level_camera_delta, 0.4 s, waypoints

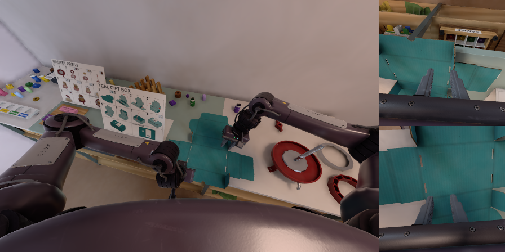R 190 590 297, -21 98 -6, -95 -19 25, 30. L -17 602 175, 21 91 35, -95 11 29, 30. Base. Head 0 54. Camera 700, 0 81 58, 100 0 0

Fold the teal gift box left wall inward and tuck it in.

R541510573466496491500 L477513491531493505500 B500500500 E499500
